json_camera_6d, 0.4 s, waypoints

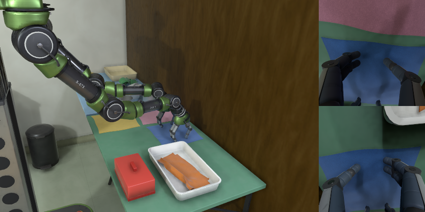R 117 174 1357, -4 92 39, -92 12 -38, 52, tips 0 -35 146, 12 34 147, -12 34 147. L 44 107 1504, -4 92 40, 92 -12 38, 53, tips 0 35 146, 12 -34 146, -12 -34 147. Base. Camera 1523, 3 -92 -40
{"right": {"position": [0.117, 0.174, 1.357], "rotation": [0.399, 0.378, -0.835, -0.916, 0.122, -0.383], "gripper": 0.052, "thumb": [0.000, -0.035, 0.146], "index": [0.012, 0.034, 0.147], "middle": [-0.012, 0.034, 0.147]}, "left": {"position": [0.044, 0.107, 1.504], "rotation": [-0.396, -0.383, 0.835, 0.917, -0.121, 0.379], "gripper": 0.053, "thumb": [0.000, 0.035, 0.146], "index": [0.012, -0.034, 0.146], "middle": [-0.012, -0.034, 0.147]}, "base": [0.000, 0.000, 0.000]}

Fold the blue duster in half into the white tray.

{"right": {"position": [0.116, 0.180, 1.360], "rotation": [0.399, 0.378, -0.835, -0.916, 0.122, -0.382], "gripper": 0.053, "thumb": [0.000, -0.036, 0.146], "index": [0.012, 0.034, 0.147], "middle": [-0.012, 0.035, 0.147]}, "left": {"position": [0.044, 0.113, 1.506], "rotation": [-0.396, -0.383, 0.835, 0.917, -0.122, 0.379], "gripper": 0.053, "thumb": [0.000, 0.036, 0.145], "index": [0.012, -0.034, 0.146], "middle": [-0.012, -0.034, 0.147]}, "base": [0.000, 0.000, 0.000]}
